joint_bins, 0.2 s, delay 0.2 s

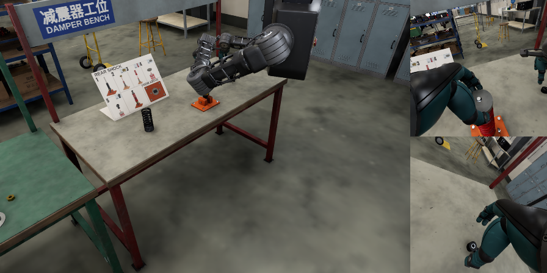R joints 4 43 -5 97 8 -87 68, 484 -525 973, -8 -3 -100, 47 -88 -1, 77, tips 15 1 124, 24 92 125, 7 93 125, -10 40 66. L joints 57 4 -74 88 33 -61 67, 494 -218 1102, -11 -38 -92, -93 36 -4, 49, tips 14 -14 124, 24 -77 126, 6 -78 125, -10 -43 55. Torso joints 520. Base. Camera -116 1250 1748, 31 -74 -60, -93 -37 -3

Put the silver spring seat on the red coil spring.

128 128 128 128 128 128 128 204 128 128 128 128 128 128 128 128 128 128 128 128 128 128 128 128 128 128 128 94 127 137 129 129 123 128 128 123 129 128 128 128 128 128 128 128
